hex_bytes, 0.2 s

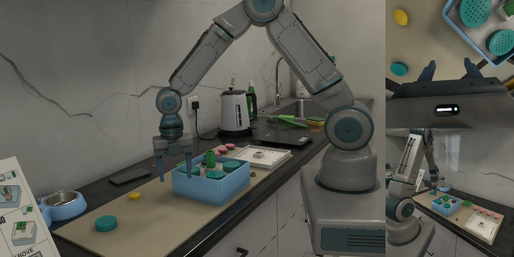R -79 391 993, 0 100 3, 99 0 15, 69. Base. Camera 506, -2 25 97, 100 7 0

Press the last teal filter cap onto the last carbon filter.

7755D784E7F37E77F35EA800800800
